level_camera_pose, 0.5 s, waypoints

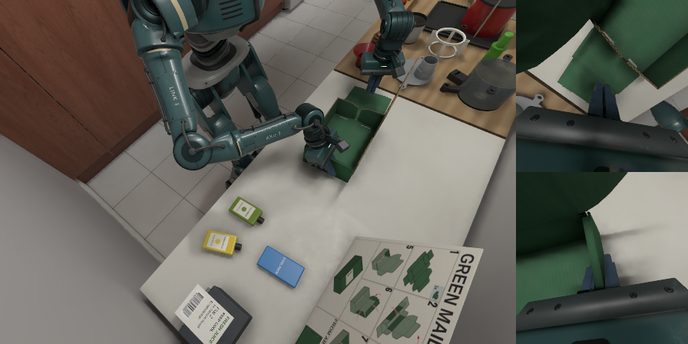R 176 684 380, 41 87 -27, -56 1 -83, 9. L 321 610 635, 0 100 0, -100 0 9, 2. Base. Camera 710, -7 87 49, 100 8 0
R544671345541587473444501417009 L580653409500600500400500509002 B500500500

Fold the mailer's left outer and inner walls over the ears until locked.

R543672346543586472445501417000 L588654421500600500404500473000
